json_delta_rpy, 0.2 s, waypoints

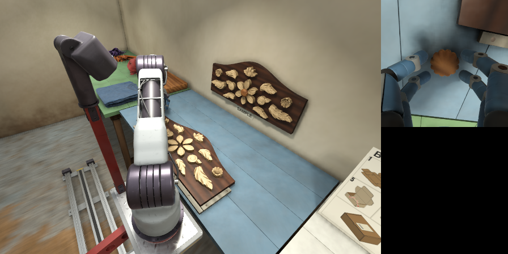R 657 638 38, 0 0 -100, -98 -21 0, 48, tips 18 -31 147, 18 32 147, -18 31 147, -18 -31 146. Base. Camera 203 -312 669, 47 64 -60, 81 -58 1

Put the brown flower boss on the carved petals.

{"arm": {"position": {"x": 0.0, "y": 0.0, "z": -6.0}, "grip": 0.29, "thumb": {"thumb_x": 0.0, "thumb_y": 7.0, "thumb_z": 0.0}, "index": {"index_x": 0.0, "index_y": -7.0, "index_z": 0.0}, "middle": {"middle_x": 0.0, "middle_y": -7.0, "middle_z": 0.0}, "ring": {"ring_x": 0.0, "ring_y": 6.0, "ring_z": 0.0}}, "base": {"forward": 0.0, "left": 0.2, "turn_left": 0.0}}
